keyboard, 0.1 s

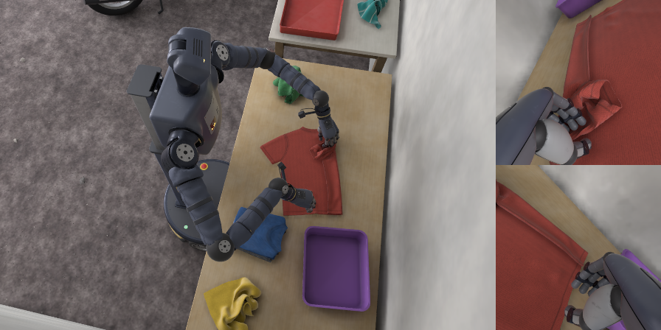R 186 1519 590, 0 100 0, 100 0 1, 26, tips 15 26 124, 21 68 126, 4 67 125, -12 68 121, -28 70 109. L 312 1582 915, -1 100 0, -45 0 89, 20, tips 15 -29 124, 21 -64 126, 4 -64 125, -12 -65 122, -28 -67 109. Base. Camera 2382, -2 89 45, 100 2 0

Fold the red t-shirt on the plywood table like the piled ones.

L> x9 thumb 0 -1 0 index 0 1 0 middle 0 1 0 ring 0 1 0 little 0 1 0
